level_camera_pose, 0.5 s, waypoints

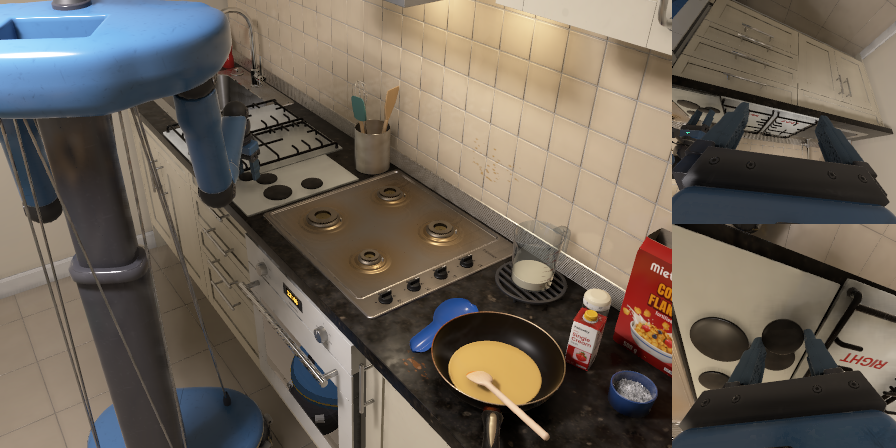R -305 1009 1855, 6 99 12, -86 -1 50, 54. L -799 868 1808, 40 79 46, -71 -5 70, 94. Base. Camera 1066, -1 55 84, 100 2 0
R424752714506599512414499550054 L300717702540579546429495570094 B500500500

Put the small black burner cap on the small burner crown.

R444751692509599510426500568045
